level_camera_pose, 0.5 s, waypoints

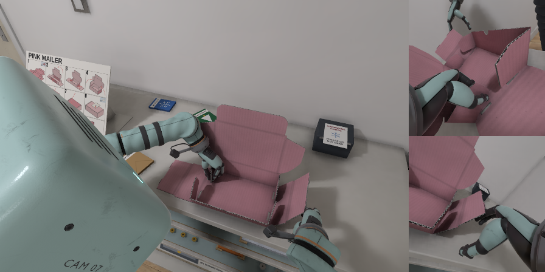R 224 618 338, -6 95 30, 64 -19 74, 63, tips 13 2 105, 18 77 105, 4 77 105. L 11 673 551, 0 100 0, -89 0 46, 0, tips 21 -31 104, 20 -41 105, 4 -38 102. Base. Camera 691, -2 67 75, 100 3 0
R556655334494595530564481574063t500500500i500500500m500500500 L503668388500600500411500546000t500500500i500500500m500500500 B500500500

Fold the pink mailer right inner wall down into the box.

R540653343522586547563451560050t500511500i500493500m500496500 L503669388500600500411500546000t496484494i496511495
